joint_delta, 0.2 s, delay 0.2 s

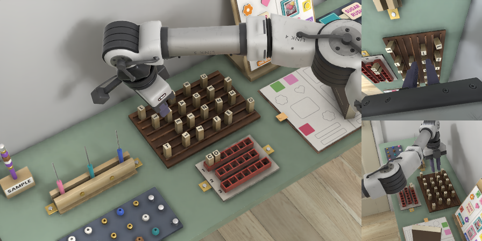R joints 17 104 -101 65 -84 99 -41, 854 107 830, -2 -29 -96, 100 -5 -1, 19. Torso joints 498. Camera 247 573 1769, 46 -40 -79, -67 -74 -2

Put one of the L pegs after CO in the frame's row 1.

R400474463317461504389500
